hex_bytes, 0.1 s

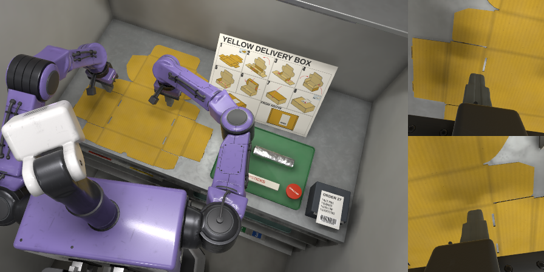R -96 1119 666, 0 100 -1, 93 0 -36, 0. L -325 1083 703, 4 100 8, 93 0 -37, 0. Base. Camera 1186, 3 91 42, 100 -3 0

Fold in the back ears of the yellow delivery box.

80D7F5861800800800FFF88D74E8927FA8157F3FFF800800800
